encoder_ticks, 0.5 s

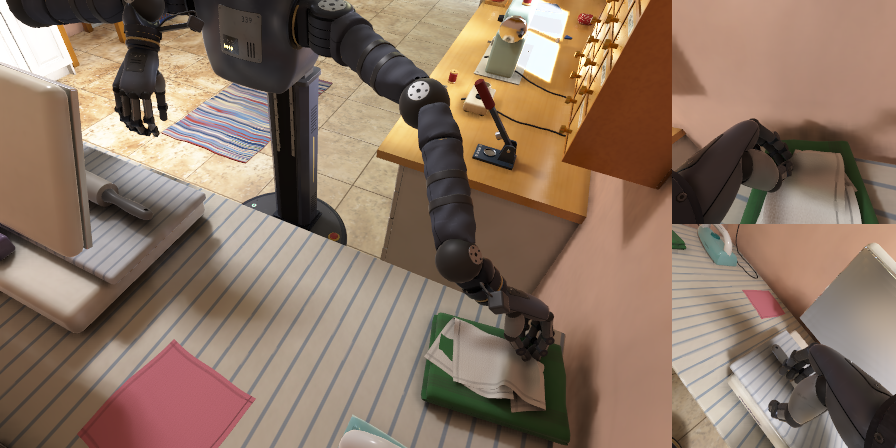R joints 96 23 -78 119 66 -90 75, 450 21 232, 0 0 -100, 94 35 0, 40, tips 15 19 124, 21 74 125, 4 75 126, -13 75 122, -28 77 109. L joints 86 62 -121 37 59 -59 132, 502 832 60, 32 39 -86, 56 -81 -15, 0, tips 16 -42 122, 21 -56 124, 4 -58 124, -13 -54 122, -28 -57 109. Torso joints 655. Camera 956 652 723, -63 -27 -73, -44 90 4
3138,2309,1160,3405,2794,1022,2896,40,15,19,124,21,74,125,4,75,126,-13,75,122,-28,77,109,3025,2748,668,2470,2714,1380,3548,0,16,-42,122,21,-56,124,4,-58,124,-13,-54,122,-28,-57,109,655

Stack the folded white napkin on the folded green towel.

3138,2309,1160,3405,2794,1022,2896,40,15,19,124,21,74,125,4,75,125,-13,75,122,-28,77,109,3093,2828,686,2644,2700,1340,3496,0,16,-46,120,20,-53,123,4,-57,124,-13,-54,122,-28,-57,109,655
